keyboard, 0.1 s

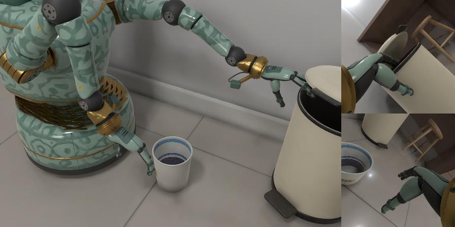R -96 616 546, 0 100 0, 88 0 -48, 81, tips 13 -10 103, 18 89 104, 3 90 105. L 335 511 675, 56 76 -34, -66 65 37, 73, tips 13 4 105, 18 -82 106, 4 -83 106. Camera 839, 0 64 77, 100 0 0

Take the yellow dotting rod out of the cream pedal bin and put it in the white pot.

L> d2 f4 s1 x7 thumb 0 -2 0 index 0 2 0 middle 0 2 0
